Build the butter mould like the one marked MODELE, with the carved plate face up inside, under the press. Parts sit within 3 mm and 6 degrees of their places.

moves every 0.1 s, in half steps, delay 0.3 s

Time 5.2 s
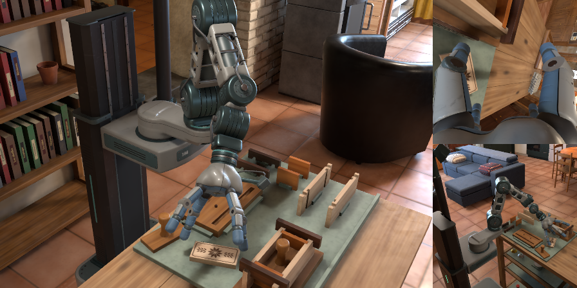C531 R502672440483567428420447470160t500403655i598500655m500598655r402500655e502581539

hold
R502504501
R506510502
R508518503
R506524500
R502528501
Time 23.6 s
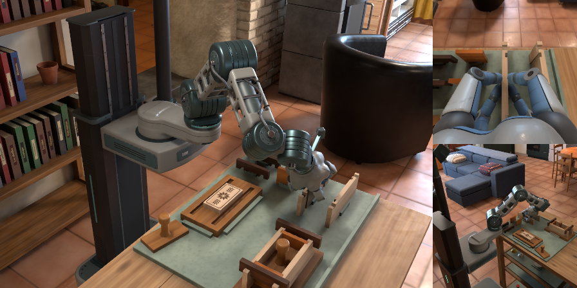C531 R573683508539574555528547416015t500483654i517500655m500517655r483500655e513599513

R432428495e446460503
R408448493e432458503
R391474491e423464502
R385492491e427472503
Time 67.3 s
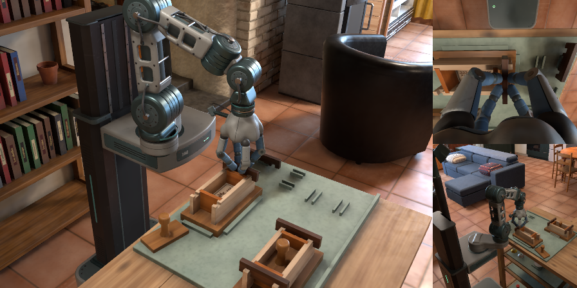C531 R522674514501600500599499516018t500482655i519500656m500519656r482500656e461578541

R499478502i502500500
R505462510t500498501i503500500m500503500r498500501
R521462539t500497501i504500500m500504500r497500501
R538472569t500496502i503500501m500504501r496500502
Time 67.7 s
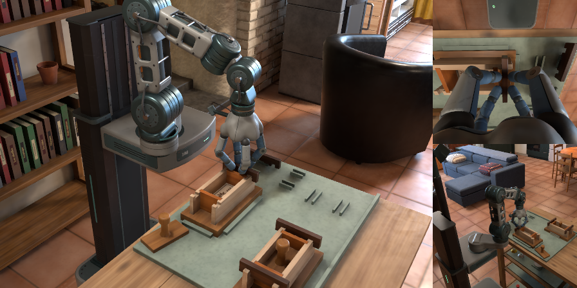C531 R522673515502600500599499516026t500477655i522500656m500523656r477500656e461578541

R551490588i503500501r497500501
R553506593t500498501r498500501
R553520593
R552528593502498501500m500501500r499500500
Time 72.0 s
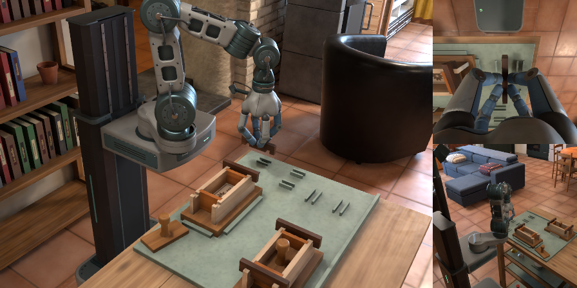C531 R535669540501600500598499517015t500483656i517500655m500517656r483500655e467578542

R444482408
R444480408
R444482408
R442484409
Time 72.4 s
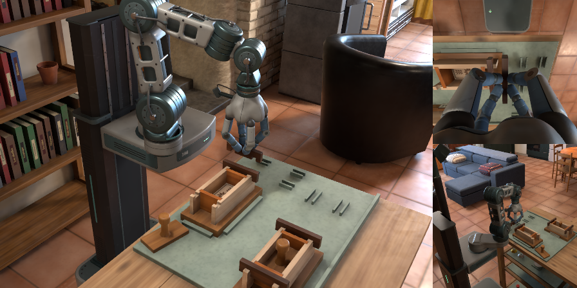C531 R524664521501600501599499517015t500483656i517500655m500517656r483500655e457578543

R443488410
R447498413
R451510419
R461524434
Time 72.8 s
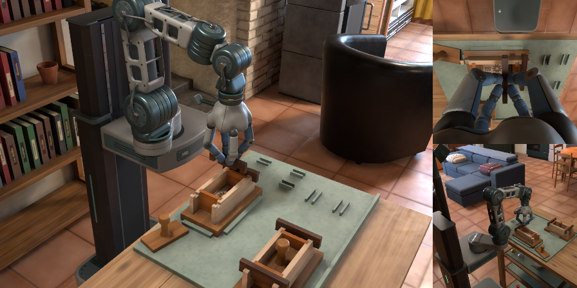C531 R512660502501600501599499517015t500483656i517500655m500517656r483500655e455578543

R473538455
R487540477
R495534490
R501520498
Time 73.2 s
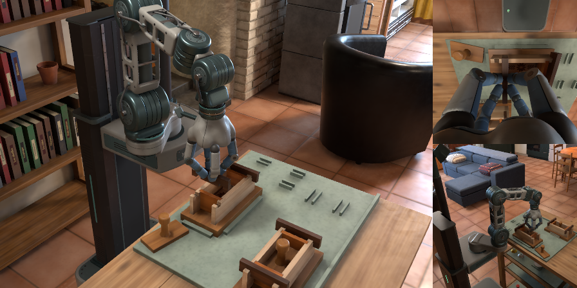C531 R501662485501600501599499517015t500483656i517500655m500517656r483500655e456578538

hold
R501502503
R499500502
hold
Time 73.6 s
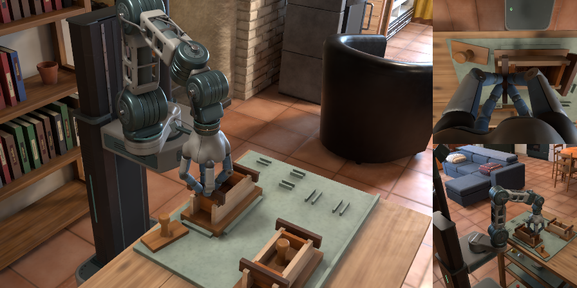C531 R499668482500600501599499516015t500483656i517500655m500517656r483500655e458578535

hold
hold
R501500498501500498500
R501502498
R501506498501500498500t500519489i468501478m500467477r532501478
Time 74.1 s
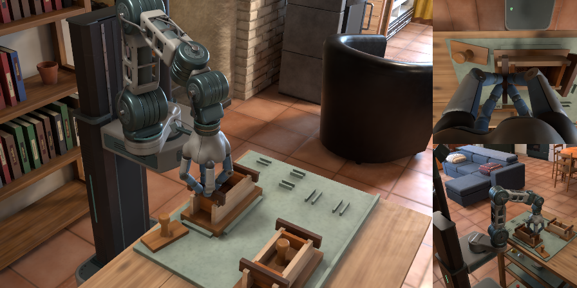C531 R499669482500600501599500516015t500483656i517500655m500517656r483500655e457578535

R500508500
R500508500
R500510500
R500510500
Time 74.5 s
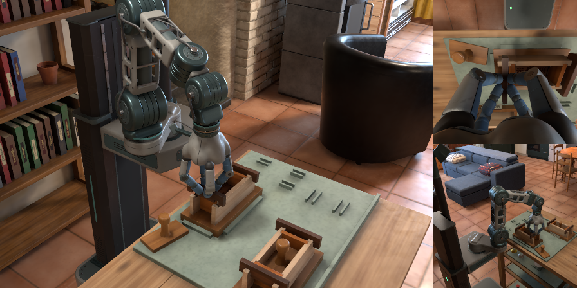C531 R500670482502600501599498517015t500483656i517500655m500517656r483500656e457578535

R500510500
R500508500
R500508500
R499510502
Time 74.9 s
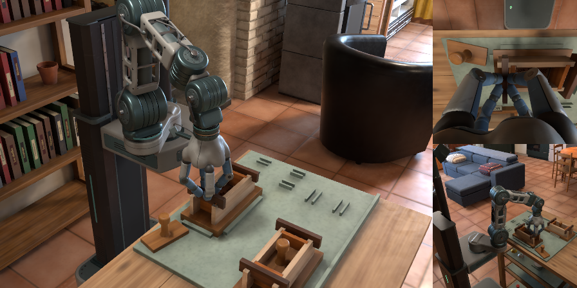C531 R499672482502600501599498517015t500483656i517500655m500517656r483500656e458578534

R499510502
R500506500
hold
hold
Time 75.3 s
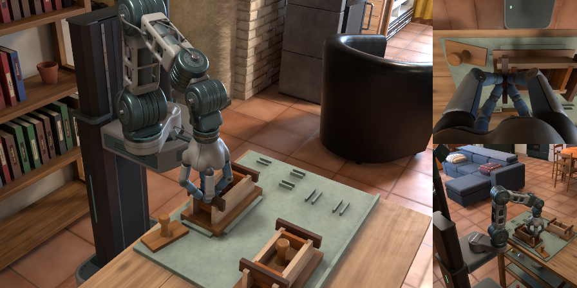C531 R499674482502600501599498517015t500483656i517500655m500517656r483500656e458578533

R500502500t500510495i482500490m500482490r517500490
R500500500t500499500i499500500m500501500r500500501
R500498500t500498500i502500500m500502500r498500500
Rt500496500i504500500m500504500r496500500
R500498500t500491500i510500500m500509500r491500500
R500494500t500489501i511500501m500511501r489500501
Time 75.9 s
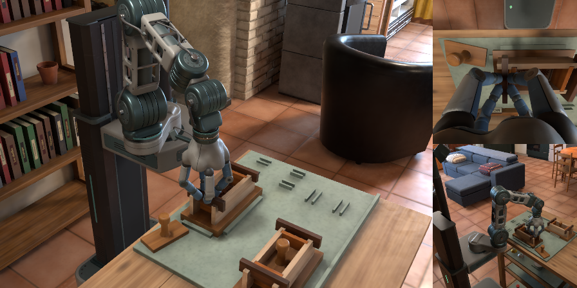C531 R499673482502600501599498517019t500481656i518500656m500519656r482500656e458578533

R498476499
R489460494501502498500t500496501i504500501m500504501r495500501
R460460474506506494500r499500500
R428476455515514488500
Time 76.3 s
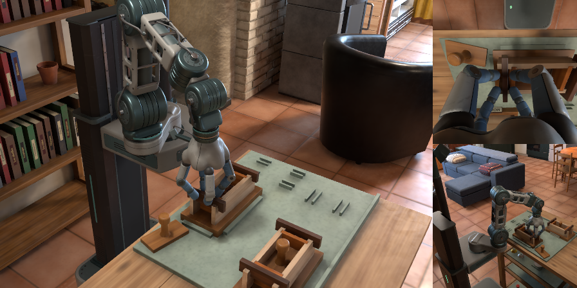C531 R499672482502600501599498517038t500471657i528500657m500528657r472500657e458578533

R411500445520520483500
R411516445523524482500
R425524454520520483500
R440526464515516486500
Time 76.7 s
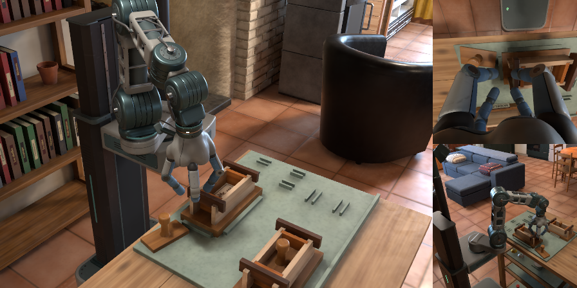C531 R490666476508599507599492510043t500469657i531500657m500531657r470500657e454578533

R465526480509510492500
R484522491
R499514497
hold
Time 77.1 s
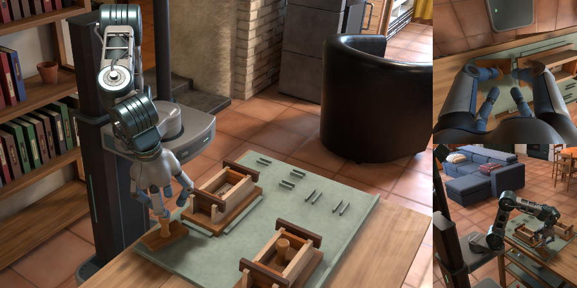C531 R475671467520596518598481494042t500469657i531500657m500530657r470500657e448581520

hold
hold
R500500500
hold
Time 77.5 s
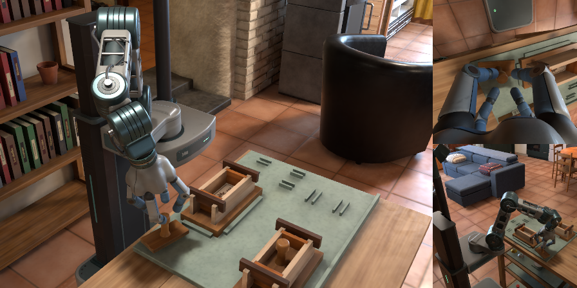C531 R474673467520596519598481493042t500469657i531500657m500530657r470500657e447582517

R500506500
R502514501
R502522501
R499528502500502500500e492506491
R499526502
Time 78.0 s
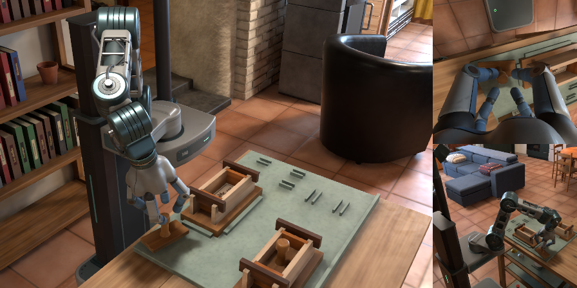C531 R474674467520596519598481494042t500469657i531500657m500530657r470500657e447582517

R498518499
R500510500
R500504500
hold
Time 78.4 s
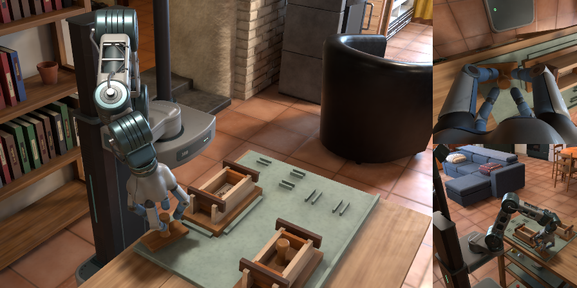C531 R474679467520596519598481493042t500469657i531500657m500530657r470500657e447583516

hold
hold
Rt500512500i489500500m500489500r511500500
Rm500488500
Rt500511500i489500500m500489500r511500500
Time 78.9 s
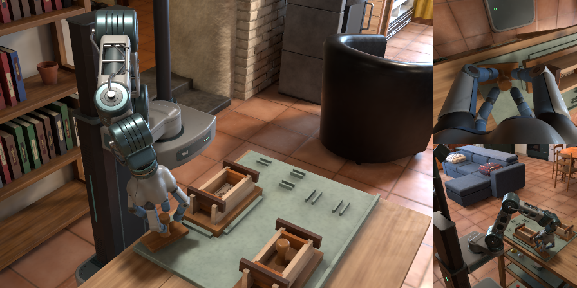C531 R474680467520596518598481493042t500469657i531500657m500530657r470500657e447584515

Rt500505497i491500496m500491496r509500496
Rt500513492i479500488m500478487r521500488
Rt500519488i471500481m500469480r530500480
R500488500t500514492i479500488m500478487r522500487
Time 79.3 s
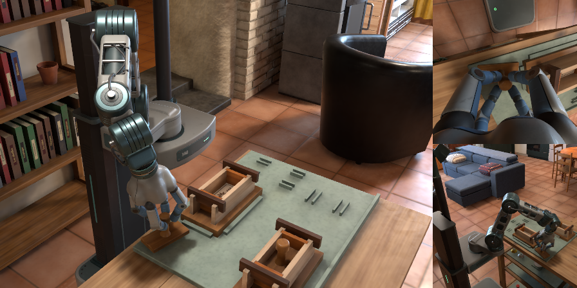C531 R474680467520596518598481493025t500479658i522500658m500522658r478500658e447584515

R500466500t500514493i478500488m500477487r523500487
R503436503500498500500i477500487m500476486r524500486
R510408508500494500500
R522396518498492499500t500517491i474500484m500473483r528500483
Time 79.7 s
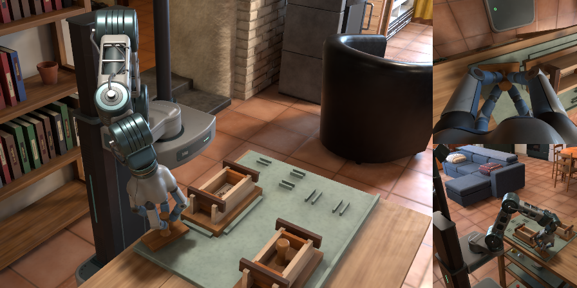C531 R474680467520596518598481493021t500480656i520500656m500520657r480500657e447584516

R537398529498490499500t500519489i471500481m500469480r531500480
R553416545499488502500t500521487i468500478m500466477r534500477
R568442560499486502500
R582470571499484502500t500521488
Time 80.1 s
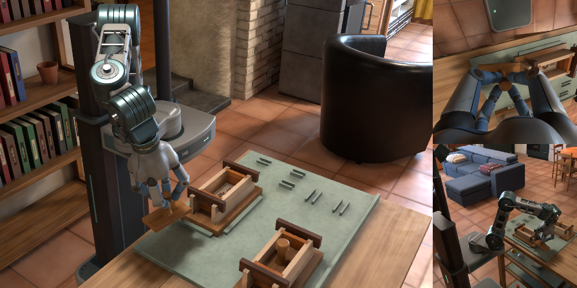C531 R477662468520596518598481496021t500480656i520500656m500520657r480500657e447581521

R590494578500484500500
R591512576500486500500
R584522572500488500500
R568530561500490500500
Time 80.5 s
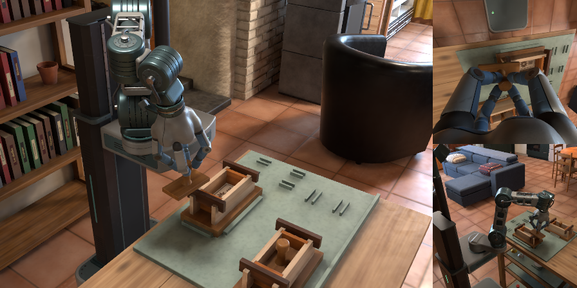C531 R489649480517597517598482505021t500480655i520500656m500520657r480500657e454579528

R551538544500494500500
R531538527500496500500
R513532513
R503522503
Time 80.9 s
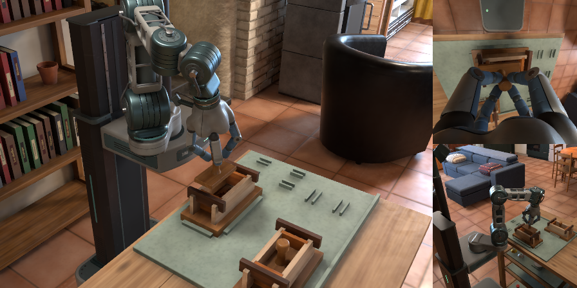C531 R507653494514597518597483514021t500480656i520500656m500520657r480500657e459578537

hold
Rt500518490i471500481m499469479r531500479
Rt500513493i478500487m499476485r524500485
hold
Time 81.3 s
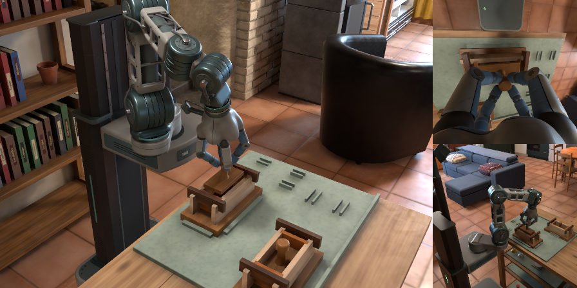C531 R511659498514597519597483516021t500480656i520500656m500520657r480500657e460578538

Rt500513494m499476486
Rm499476486
hold
hold
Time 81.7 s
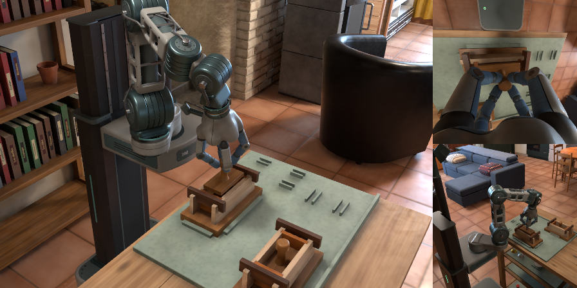C531 R511660498514597519597483516021t500480656i520500656m500520656r480500656e459578538

R502500501499500502500
R502500501497502503500
R502504501497502503500
R499508502
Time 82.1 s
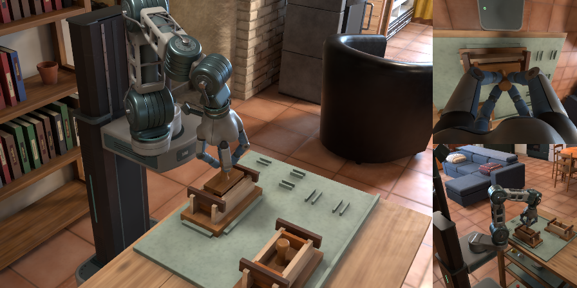C531 R511660498514597519597483516021t500480656i520500656m500520656r480500656e459578538

R500510500
R500510500
R500510500
R500512500
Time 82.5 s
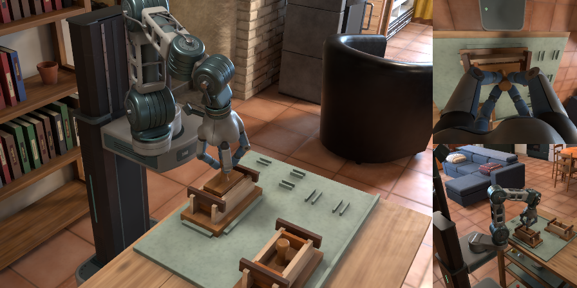C531 R511661498513598517598485515021t500480656i520500656m500520656r480500656e460578539

R500512500
R500512500
R500510500
R500510500
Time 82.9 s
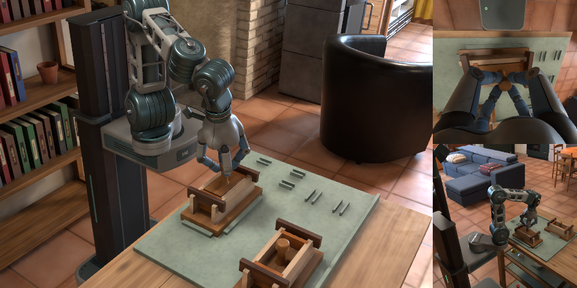C531 R511664498513598517598485515021t500480656i520500656m500520656r480500656e460578538

R500510500
R500512500t500515493i476499486m499474484r526499484
R500512500t500517491i472499483m499471481r530499481
R500510500t500519490i469499480m499468479r533499478
